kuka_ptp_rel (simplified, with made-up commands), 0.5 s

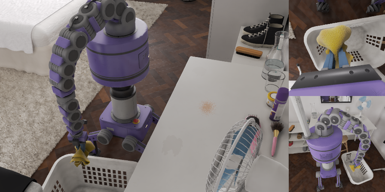R joints 108 37 0 17 7 0 -37, -96 -393 443, 1 0 -100, 98 21 1, 16. Torso joints 105. Base. Camera 663 -1220 1678, -30 71 -64, 93 36 -4

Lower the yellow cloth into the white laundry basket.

PTP_REL {A1 0.02, A2 -0.03, A3 0.00, A4 -0.01, A5 0.08, A6 0.06, A7 0.09}
GRIP(8.0)
